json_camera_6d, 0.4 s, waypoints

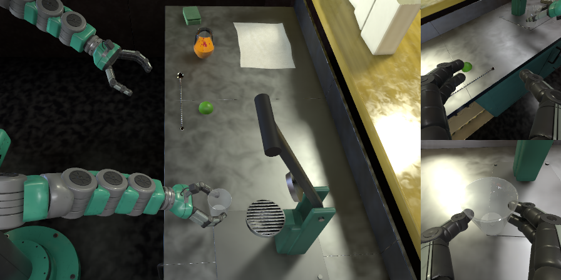R 18 183 1013, 84 21 51, 16 79 -59, 51, tips 0 -35 145, 12 34 146, -12 33 147. L -227 -192 1134, 79 59 18, -51 79 -35, 85, tips 0 54 146, 12 -48 147, -12 -48 147. Camera 1885, 5 -60 -80
{"right": {"position": [0.018, 0.183, 1.013], "rotation": [0.526, -0.570, -0.631, 0.159, 0.795, -0.586], "gripper": 0.051, "thumb": [0.000, -0.035, 0.145], "index": [0.012, 0.034, 0.146], "middle": [-0.012, 0.033, 0.147]}, "left": {"position": [-0.227, -0.192, 1.134], "rotation": [0.348, -0.182, -0.919, -0.508, 0.788, -0.349], "gripper": 0.085, "thumb": [0.000, 0.054, 0.146], "index": [0.012, -0.048, 0.147], "middle": [-0.012, -0.048, 0.147]}}

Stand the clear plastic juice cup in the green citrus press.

{"right": {"position": [0.064, 0.237, 0.980], "rotation": [0.530, -0.541, -0.653, 0.080, 0.799, -0.596], "gripper": 0.037, "thumb": [0.000, -0.026, 0.144], "index": [0.012, 0.026, 0.145], "middle": [-0.012, 0.027, 0.146]}, "left": {"position": [-0.145, -0.173, 1.185], "rotation": [0.475, -0.283, -0.833, -0.248, 0.865, -0.436], "gripper": 0.080, "thumb": [0.000, 0.050, 0.146], "index": [0.012, -0.046, 0.147], "middle": [-0.012, -0.046, 0.147]}}
